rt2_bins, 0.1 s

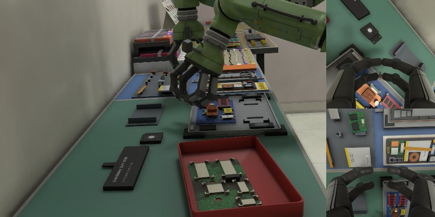R 481 -153 75, 0 0 -100, -100 1 0, 28, tips 19 -22 131, 18 22 131, -18 22 131, -18 -22 130. L 490 119 56, 51 14 -85, 65 -71 28, 0, tips 18 8 130, 18 -5 130, -18 -12 130, -18 11 130. Base. Camera 419 1044 324, 12 -95 -29, -99 -10 -8

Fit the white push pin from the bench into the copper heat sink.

0 128 128 128 128 128 128 200 128 128 128 128 128 128 128 128 128 128 128 128 124 128 128 122 136 138 255 128 128 128 128 128 128 128 128 128 128 128 128 128 128 128
